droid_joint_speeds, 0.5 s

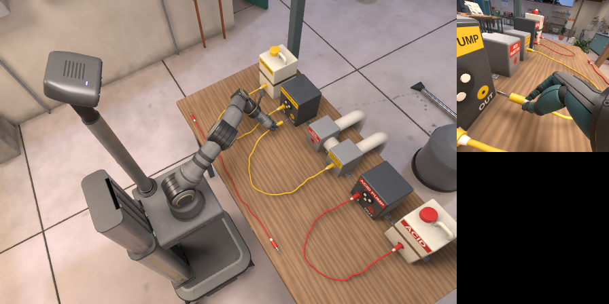R joints -2 51 42 85 97 -85 -2, 566 127 917, 58 -7 -81, -12 -99 0, 0, tips 13 28 105, 14 44 106, 6 37 56. Torso joints 538. Base. Camera 91 -540 2106, 17 48 -86, 87 -48 -10

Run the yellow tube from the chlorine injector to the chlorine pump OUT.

[-0.01, 0.03, -0.01, -0.04, -0.01, 0.01, -0.02, 1.00, -0.001, -0.005, 0.002, -0.001, 0.004, 0.003, 0.000, 0.001, -0.001, 0.000, 0.000, 0.000, 0.000]
